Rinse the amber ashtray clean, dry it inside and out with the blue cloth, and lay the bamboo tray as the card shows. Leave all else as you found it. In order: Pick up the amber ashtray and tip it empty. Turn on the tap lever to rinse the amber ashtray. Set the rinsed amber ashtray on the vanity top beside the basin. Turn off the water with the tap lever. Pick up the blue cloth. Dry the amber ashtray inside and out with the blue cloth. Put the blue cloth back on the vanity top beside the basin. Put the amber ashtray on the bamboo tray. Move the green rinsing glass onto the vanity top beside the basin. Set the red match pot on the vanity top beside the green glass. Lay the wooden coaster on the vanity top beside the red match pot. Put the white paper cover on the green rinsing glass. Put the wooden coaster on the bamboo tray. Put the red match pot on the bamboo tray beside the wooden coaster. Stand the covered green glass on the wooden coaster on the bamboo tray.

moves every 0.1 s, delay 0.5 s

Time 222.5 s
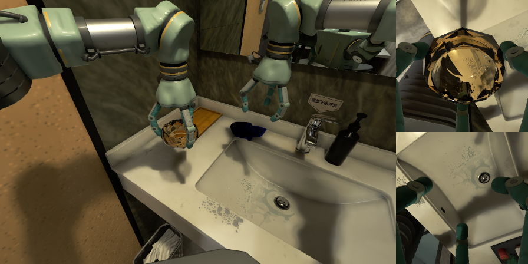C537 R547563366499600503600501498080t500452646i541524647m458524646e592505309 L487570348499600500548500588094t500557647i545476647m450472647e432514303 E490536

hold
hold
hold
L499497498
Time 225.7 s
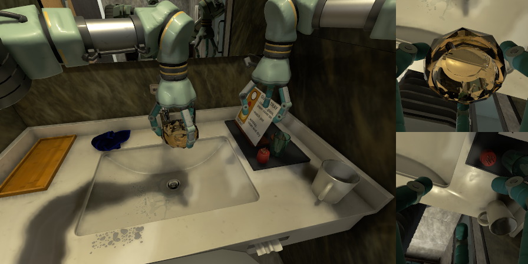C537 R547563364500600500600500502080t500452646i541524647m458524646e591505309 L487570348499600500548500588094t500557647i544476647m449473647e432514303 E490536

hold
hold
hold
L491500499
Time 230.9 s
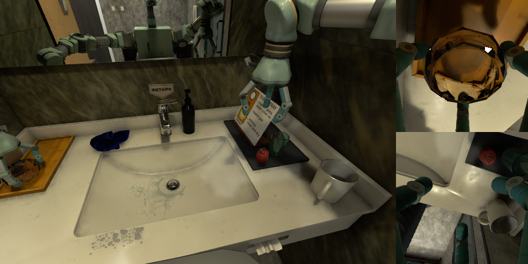C537 R547562364500600500600500502080t500452646i541524647m458524646e592505309 L351612349500600500548500588094t500557647i545476647m450473647e379547283 E490536

L502503499
L502503498
L502502498
L502497498
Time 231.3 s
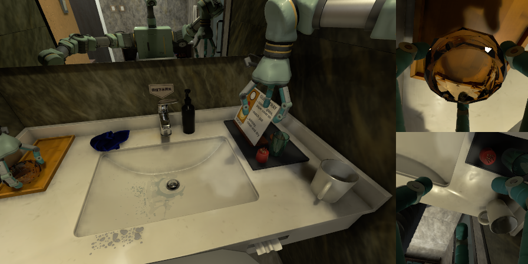C537 R547562364500600500600500502080t500452646i541524647m458524646e592505309 L352614349500600500548500588094t500557647i545476647m450473647e378547283 E490536

hold
hold
hold
hold
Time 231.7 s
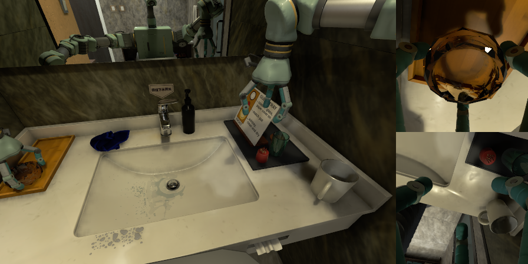C537 R547562364500600500600500502080t500452646i541524647m458524646e592505309 L352616349500600500548500588094t500557647i545476647m450473647e378548283 E490536

hold
L501498498t499484499i482510497m520513498
Lt500494500i493504499m507505500
Lt500501500i501500500m499500500
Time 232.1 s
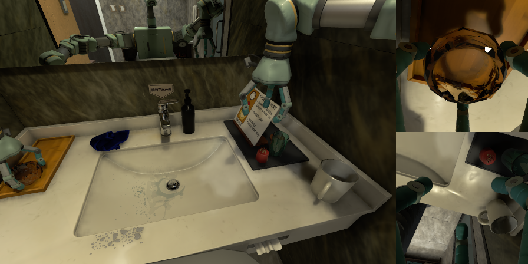C537 R547562364500600500600500502080t500452646i541524647m458524646e592505309 L352616349500600500548500588094t500557647i545476647m450473647e379548283 E490536

Lt500502500i502499500m498499500
Lt500503500i503498500m498498500
Lt500503500i503498500m497498500
Lt500509500i512492500m492494500
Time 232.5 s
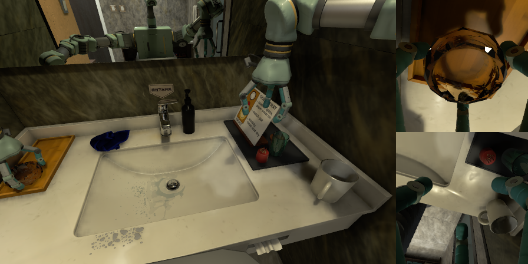C537 R547562364500600500600500502080t500452646i541524647m458524646e592505309 L352616349500600500548500588094t500558647i545476647m450473647e378548283 E490536

Lt500507500i510492500m494496500
Lt500504500m497497500
hold
hold
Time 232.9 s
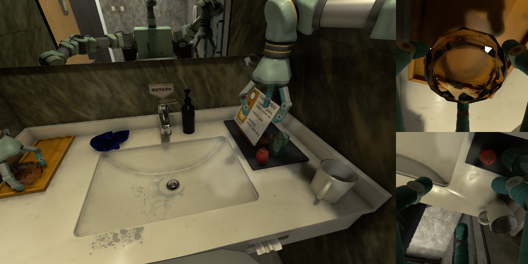C537 R547562364500600500600500502080t500452646i541524647m458524646e592505309 L352615349500600500548500588101t500561647i548475647m447471647e378548283 E490536

hold
hold
hold
R504499501500506500500e500506505 L502491498
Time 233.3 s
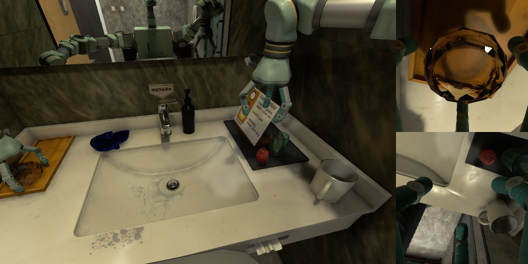C537 R547562364500600500600500502080t500452646i541524647m458524646e592505309 L352615349500600500548500588118t500567647i558467647m442467647e378548283 E490536

R508500504500514500500e502510506 L502481498
R515500508500528500500e504512506 L502463498
R522501511500539500500e503510505 L505450498t500495500i497502500m503501500
R526501514500547501500 L515444496500498500500t500487500i490505500m510505500
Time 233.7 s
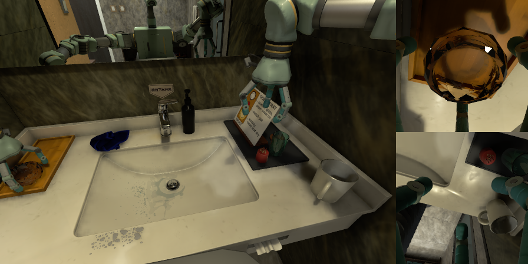C537 R547562364500600500600500502080t500452646i541524647m458524646e592505309 L352615349500600500548500588118t500567647i558467647m442467647e378548283 E490536

R528502515500550500500 L528446492500496500500i490505500
R528501516500551500500 L544456488500494500500i490505500m509505500
R528501516500552500500 L554465486499492500500t500496500i496502500m503502500
R527501516501552501500e502514508 L560471485499491500500t500497500i497502500m504502500
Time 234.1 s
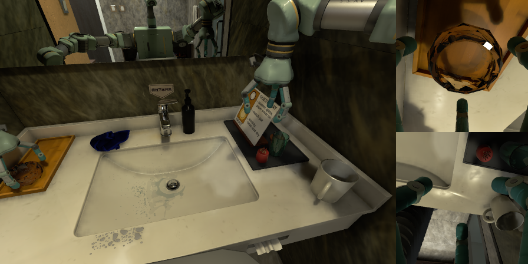C537 R551563367501600500598500478080t500452646i541524647m458524646e594508310 L352607349500600500548500588116t500566647i557467647m442467647e379544283 E490536

R528501516501552501500e503515508 L561471485499491500500t500503500i494504500m506504500
R528501516501552501500 L561470485500491500500t500503500i499501500m502501500
R528500516501552501500 L560468486500491500500t500500499i496502500m503502500
R527500516501552501500 L559467486500491500500t500489499i488507498m512507498
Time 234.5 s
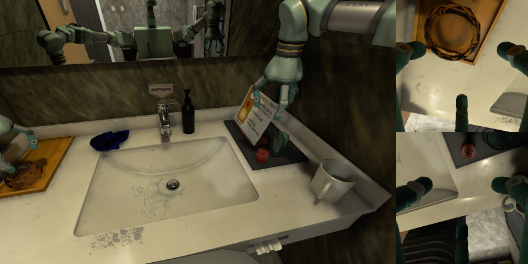C537 R559563372500600499570500429080t500452646i541524647m458524646e595510311 L363592347500600500543500590093t500554647i547473647m452472647e376533276 E490536

R527502516502551502500 L558467486500491499500t500498500i499501500m502501500
R525510515502548502500 L558466486500492499500t500500501i504498500m496498500
R523521513503543503500 L558467486500492499500
R516538508505530504500 L558467486499492500500t500501500i505497500m495497500
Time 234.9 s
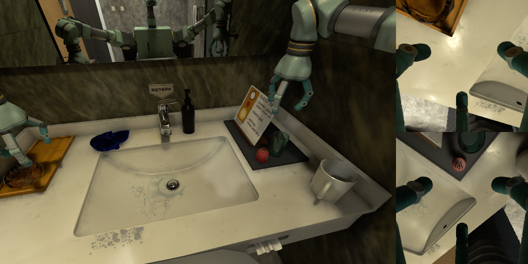C537 R568564378499600500519501402080t500452646i541524647m458524646e596514313 L382583342499600500534500594088t500555647i544475647m456475647e375526272 E490536

R509551503506517505500 L555468486499492500500
R504550499506506504500 L545474489499493500500
R501540498505502503500 L533480491500495499500
R499523498504500502500 L519489494500497499500
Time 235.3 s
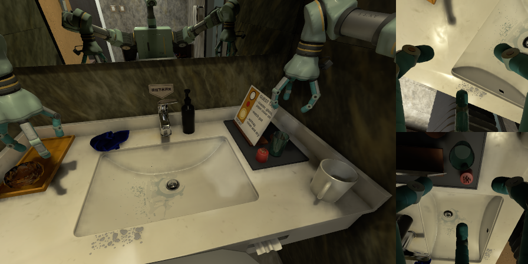C537 R576567384497600503465502406080t500452646i541524647m458524646e598518314 L401572339500600501525499597085t500552647i543475647m457475647e378519271 E490536

hold
hold
hold
hold
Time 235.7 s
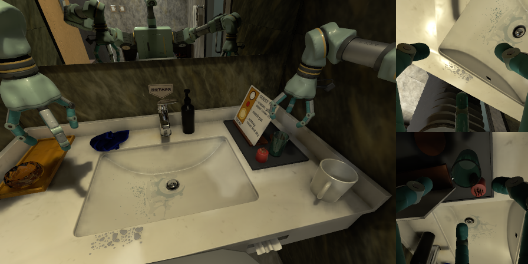C537 R578583385494599510452505412080t500452646i541524647m458524646e606527313 L417563335499600500517500599088t500552647i545474647m455474647e383514274 E490536

hold
hold
L499499499
L498499499
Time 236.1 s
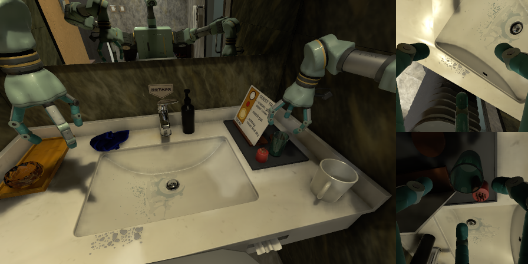C537 R578585385493599512452507413080t500452646i541524647m458524646e608529312 L419562335500600500515500599088t500552647i545474647m455474647e384513274 E490536

L497500500
hold
hold
hold
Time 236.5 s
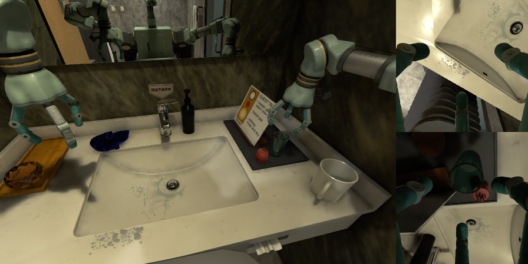C537 R578586385493599511452507413080t500452646i541524647m458524646e608529312 L419562335500600500515500599088t500552647i545474647m455474647e384513274 E490536

R500499499
R500503499
R500509499
R500518499
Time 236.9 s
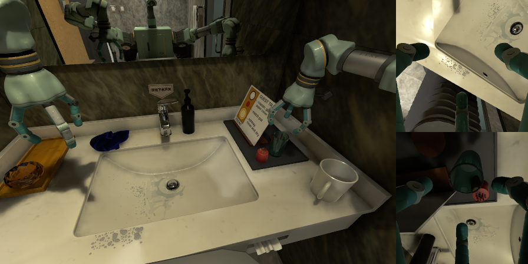C537 R578585385493599511452507413080t500452646i541524647m458524646e608529312 L418562335500600500516500599088t500552647i545474647m455474647e384513274 E490536

R501526498
R501528498
R501525498
R500522499
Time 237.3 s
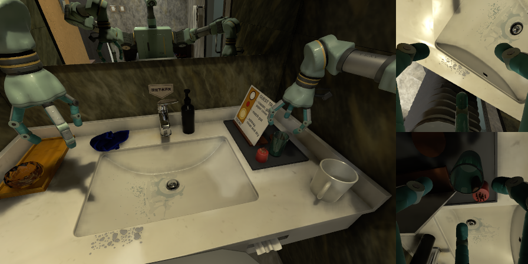C537 R578587385493599512452507413080t500452646i541524647m458524646e608530312 L418562335500600500515500599088t500552647i545474647m455474647e384513274 E490536

R499520499
R499520499
R499520499
R500520499
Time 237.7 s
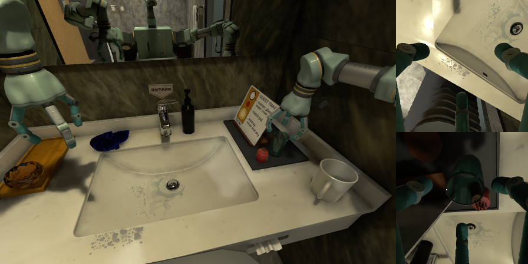C537 R579595385493599511452507413080t500452646i541524647m458524646e610534313 L418562335500600500515500599088t500552647i545474647m455474647e384513274 E490536

R500518498
R500515498
R500510498
hold
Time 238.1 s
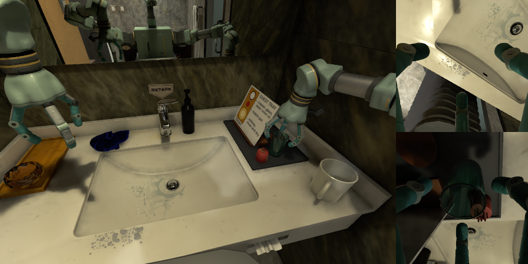C537 R578602385493599511452507413080t500452646i541524647m458524646e610538313 L418562335500600500515500599088t500552647i545474647m455474647e384513274 E490536

hold
hold
R499499499t500504500i497498500m504498500
Rt500512500i490494500m510494500
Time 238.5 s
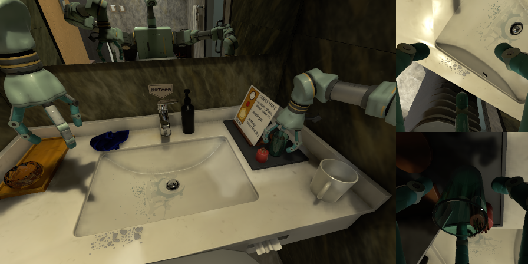C537 R578608385493599511452507413080t500452646i541524647m458524646e611541314 L418562335500600500515500599088t500552647i545474647m455474647e384513274 E490536

Rt500512500i490494500m510494500
Rt500512500i490494500m510494500
Rt500501500i499499500m501499500
Rt500505499i494496499m506497499
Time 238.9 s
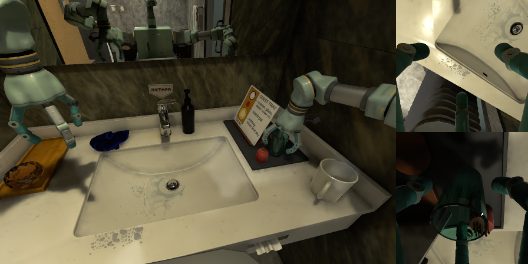C537 R579609385493599512452507413079t500453646i541524647m459524646e611541314 L418562335500600500515500599088t500552647i545474647m455474647e384513274 E490536

Rt500508498i489494497m510494497
Rt500513497i485491495m515491495
Rm512493496
Rt500510497
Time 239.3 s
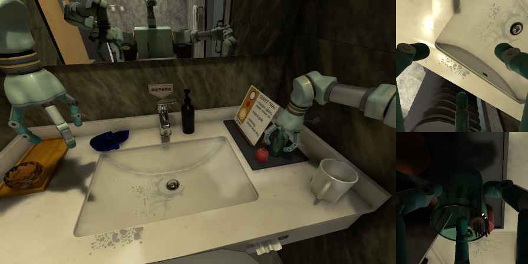C537 R578609385493599511452507413055t500465647i531518647m469518646e611541314 L418562335500600500515500599088t500552647i545474647m455474647e384513274 E490536

hold
hold
R500489498
R500479498
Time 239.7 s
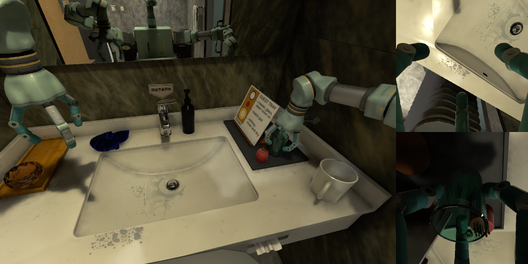C537 R578609385493599511452507413050t500468646i529517646m472516646e611541314 L418562335500600500515500599088t500552647i545474647m455474647e384513274 E490536

R500460499
R500445499
R499432499
R499428498500501500500
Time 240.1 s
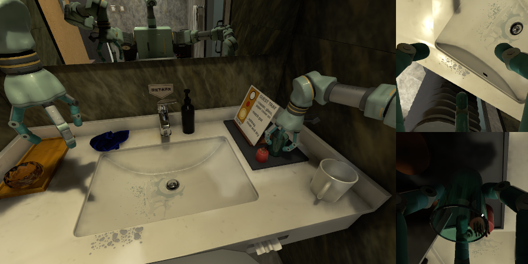C537 R578609385493599511452507413050t500468646i529517646m472516646e611541314 L418562335500600500515500599088t500552647i545474647m455474647e384513274 E490536

R499426498
R499426498
R498426499
R494430500
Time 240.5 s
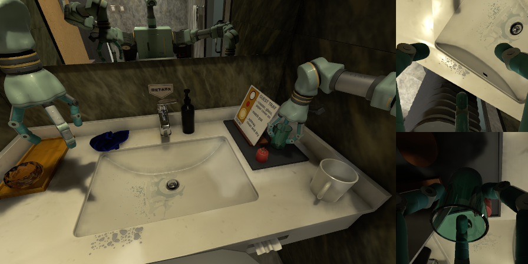C537 R579594385493599512452507413050t500468646i529517646m472516646e610534312 L418562335500600500515500599088t500552647i545474647m455474647e384513274 E490536

R478442503
R460459507i488490495m512494496
R443482507
R435500504e464495517
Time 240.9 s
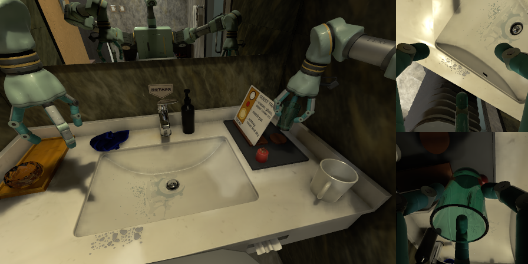C537 R579571385493599512451507413050t500468646i529517646m472516646e605523312 L418562335500600500515500599088t500552647i545474647m455474647e384513274 E490536

R434514496
R435521486
R439524476
R442525469
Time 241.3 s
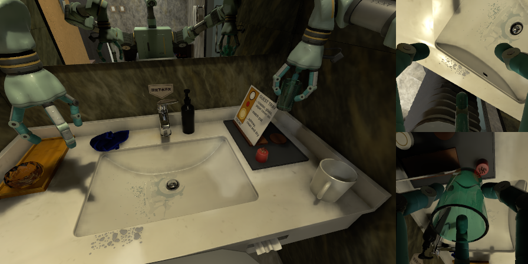C537 R569556387493599511451506413050t500468646i529517646m472516646e593514315 L418562335500600500515500599088t500552647i545474647m455474647e384513274 E490536

R445525464
R447525460
R452525455
R456526450i487492496
